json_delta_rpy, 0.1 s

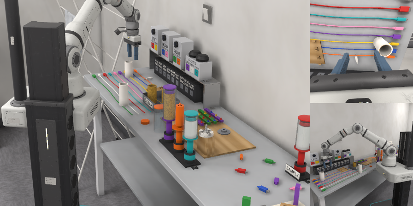R 705 -164 139, 0 0 -100, 77 64 0, 60. Base. Camera -1940 -694 919, 92 14 -36, 15 -99 0

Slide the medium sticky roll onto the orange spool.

{"arm": {"position": {"x": 15.5, "y": 8.3, "z": 0.5}, "rotation": {"roll": 0.0, "pitch": 0.4, "yaw": 1.3}}}
